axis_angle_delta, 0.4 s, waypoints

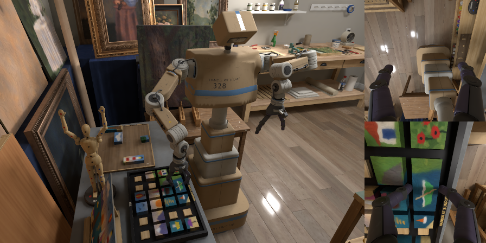R 411 -378 779, 1 0 -100, 0 100 0, 52, tips 0 -34 146, 0 34 147. L 396 105 1023, 0 0 -100, 0 -100 0, 126, tips 0 75 146, 0 -74 147. Base. Camera 1248 -594 1648, -83 23 -50, 25 97 2

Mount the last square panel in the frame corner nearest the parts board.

right position: -1.2 -0.3 2.6; rotation: -0.17 0.17 -0.97 2.1; gripper: 5.3; thumb: 0.0 0.0 0.0; index: 0.0 0.0 0.0
left position: 0.0 0.0 0.0
base: 0.0 0.0 0.0
